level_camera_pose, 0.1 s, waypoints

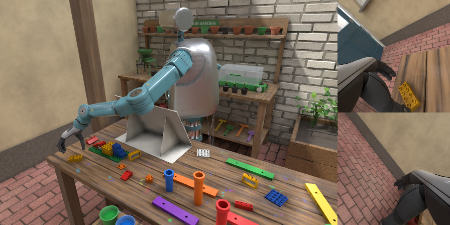R 90 435 1891, 1 100 0, -94 1 33, 96, tips 15 -12 123, 21 106 124, 4 106 125. L -486 585 923, 0 100 0, 98 0 19, 76, tips 15 -1 124, 24 -92 126, 7 -92 125. Base. Camera 654, -1 40 92, 100 2 0
R522609723501600500406501533096t500500500i500500500m500500500 L378646481500600500598500519076t500500500i500500500m500500500 B500500500

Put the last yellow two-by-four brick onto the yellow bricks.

R522609723500600500406500533096 L378653481500600499598500519076
